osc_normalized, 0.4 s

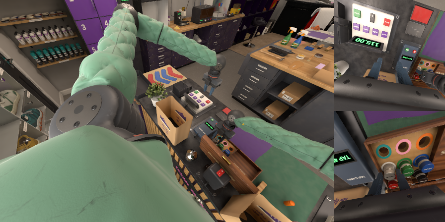R 588 186 945, -34 1 -94, -3 -100 0, 36. L 703 430 1133, 0 0 -100, 0 -100 0, 40. Base. Head 55 50. Camera 111 70 1694, 36 52 -77, 82 -57 -1

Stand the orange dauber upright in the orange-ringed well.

[0.038, -0.155, 0.241, 0.000, 0.000, 0.000, 0.35, 0.000, 0.003, -0.001, 0.000, 0.000, 0.000, 0.27, 0.000, 0.000, 0.000, 0.000, 0.000]
